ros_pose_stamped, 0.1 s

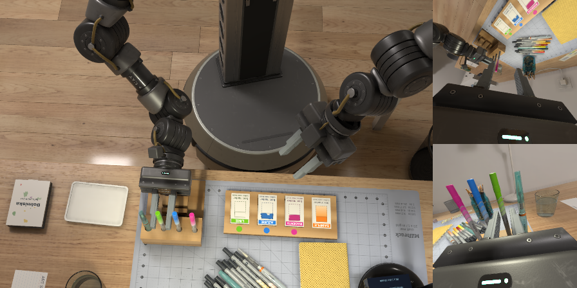R 579 -387 110, 96 -27 1, -27 -96 0, 22. L 558 -108 278, 15 -55 -82, 97 26 0, 44. Camera 887 -320 1221, -39 7 -92, 20 98 -1
right_pose: {position: {x: 0.5794, y: -0.3869, z: 0.1104}, orientation: {x: 0.697, y: -0.098, z: 0.704, w: 0.098}}
right_gripper: {position: 0.0218}
left_pose: {position: {x: 0.5580, y: -0.1079, z: 0.2785}, orientation: {x: 0.580, y: 0.758, z: -0.182, w: 0.238}}
left_gripper: {position: 0.0438}

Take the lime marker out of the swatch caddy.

right_pose: {position: {x: 0.5793, y: -0.3869, z: 0.1105}, orientation: {x: 0.697, y: -0.096, z: 0.704, w: 0.100}}
right_gripper: {position: 0.0000}
left_pose: {position: {x: 0.5579, y: -0.1081, z: 0.2784}, orientation: {x: 0.580, y: 0.757, z: -0.182, w: 0.238}}
